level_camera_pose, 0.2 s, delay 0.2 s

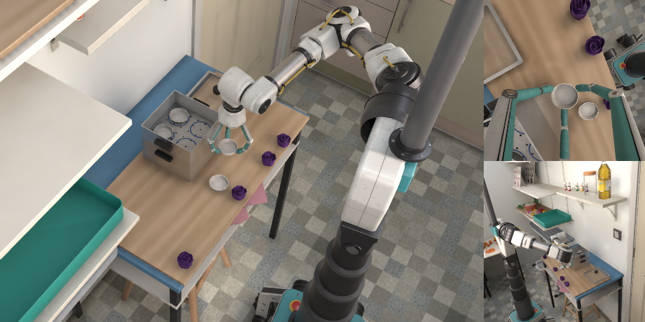R 83 1553 1235, -1 100 9, 5 9 -99, 52, tips 0 -32 200, 29 16 200, -28 16 200. Base. Camera 1640, 6 79 60, 100 -8 0
R521888559499600509505509401052t500500500i500500500m500500500 B500500500

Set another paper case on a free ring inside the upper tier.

R523872558501600508482508402050t500501500i499500500m501499499
